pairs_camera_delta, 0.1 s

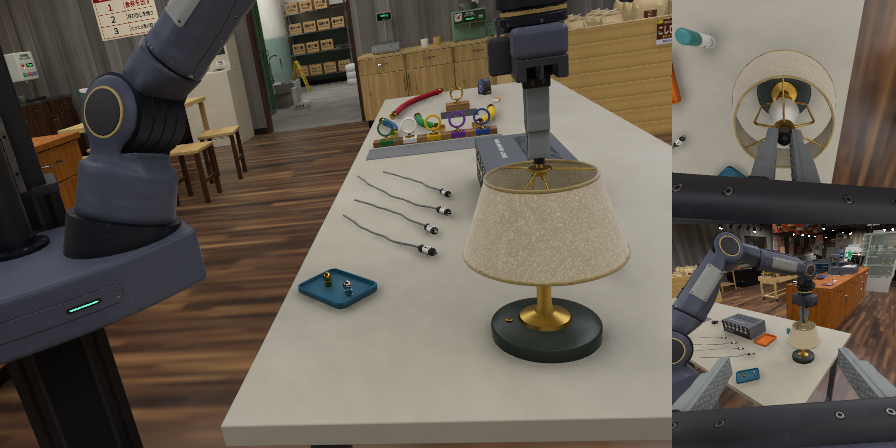R -380 -127 398, 90 -12 42, 44 18 -88, 110. L 214 -85 599, 15 93 33, -19 35 -92, 13. Camera 1141, -15 -93 -33

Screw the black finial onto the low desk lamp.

R: position x=+1 y=+0 z=+0 rotation rx=+0.0 ry=+0.0 rz=+0.0 | L: position x=+1 y=+1 z=+1 rotation rx=+0.0 ry=-0.1 rz=-0.1 grip=+11
